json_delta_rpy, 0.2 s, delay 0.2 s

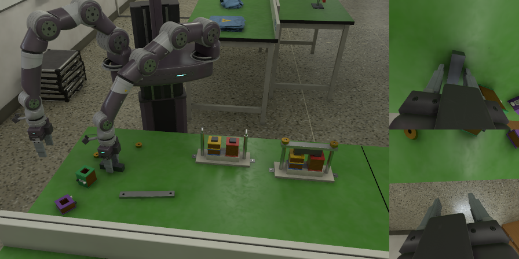R 267 -508 117, 0 -1 -100, 99 -17 0, 67. L 308 -259 19, 0 0 -100, 92 -39 0, 48. Base. Camera 1422 -86 948, -81 13 -58, 17 98 -2

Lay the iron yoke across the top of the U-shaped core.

{"left": {"grip": 0.17}}
